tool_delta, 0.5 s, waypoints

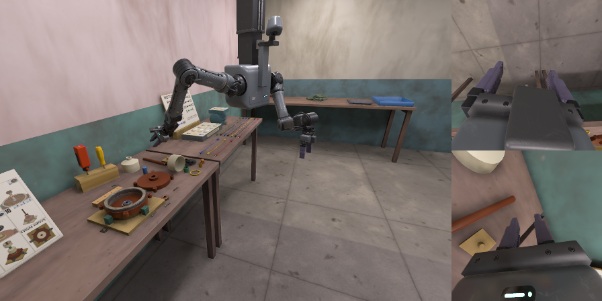R -476 453 1267, -69 66 28, -51 -72 47, 33. L 462 502 1145, 0 100 0, -65 0 -76, 94. Base. Camera 1374, -1 38 93, 100 3 0

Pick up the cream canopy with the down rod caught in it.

R510467498532500438500 L500500500
